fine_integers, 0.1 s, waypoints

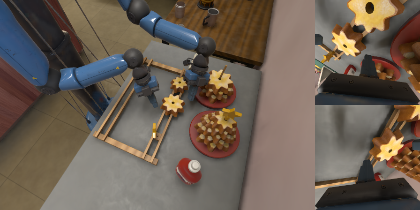R 430 -128 84, 42 -27 -86, 85 45 28, 0. L 579 -50 83, -2 -50 -86, 85 44 -28, 0. Base. Camera 554 -456 712, -16 45 -88, 96 28 -3
42976,-12769,8361,14241,21922,38,0,57882,-5000,8341,13830,24626,-6807,0,0,0,0

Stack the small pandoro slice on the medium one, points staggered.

43597,-12561,4106,14135,21993,55,0,57489,-5223,4076,13690,24706,-6886,0,-19,-13,1
